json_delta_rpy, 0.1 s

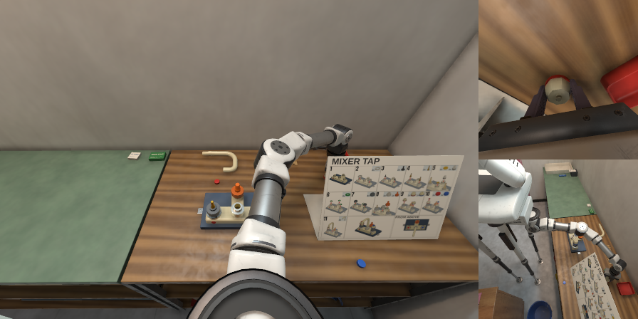R 851 -284 817, -4 -16 -99, 95 -32 1, 43. Base. Head 11 45. Camera 250 16 1446, 70 14 -70, 20 -98 0

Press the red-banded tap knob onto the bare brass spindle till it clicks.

{"arm": {"position": {"x": -0.3, "y": 1.5, "z": 9.0}, "rotation": {"roll": 0.0, "pitch": 0.0, "yaw": -0.2}, "grip": 0.30}}
